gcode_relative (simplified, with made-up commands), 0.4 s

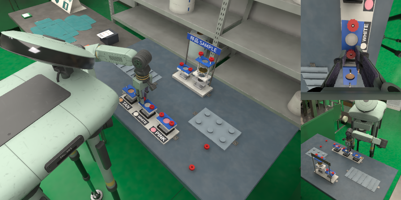R 484 -57 98, 0 0 -100, -98 18 0, 23. Base. Camera -110 -538 899, 55 40 -73, 59 -81 0

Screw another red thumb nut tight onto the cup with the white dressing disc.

G91 G1 X0.0 Y0.0 Z0.0 A-0.1 B0.0 C-48.1 S15.6
